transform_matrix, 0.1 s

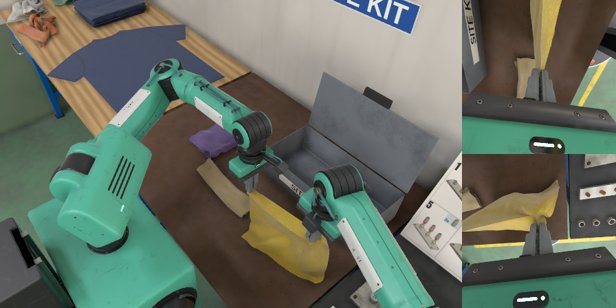R 442 -200 225, -2 13 -99, -2 -99 -13, 3. L 441 18 201, 1 0 -100, -100 2 -1, 3. Base. Camera -7 -480 1012, 43 55 -71, 78 -63 -2
right matrix: 1.000 -0.020 -0.018 0.442 -0.018 -0.991 0.134 -0.200 -0.020 -0.134 -0.991 0.225; gripper: 0.003
left matrix: -0.018 -1.000 0.008 0.441 -1.000 0.018 0.001 0.018 -0.001 -0.008 -1.000 0.201; gripper: 0.003
base: 0.000 0.000 0.000

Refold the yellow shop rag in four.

right matrix: 1.000 -0.021 -0.014 0.464 -0.019 -0.991 0.134 -0.200 -0.016 -0.134 -0.991 0.211; gripper: 0.006
left matrix: -0.018 -1.000 0.013 0.464 -1.000 0.018 0.001 0.018 -0.001 -0.013 -1.000 0.188; gripper: 0.006
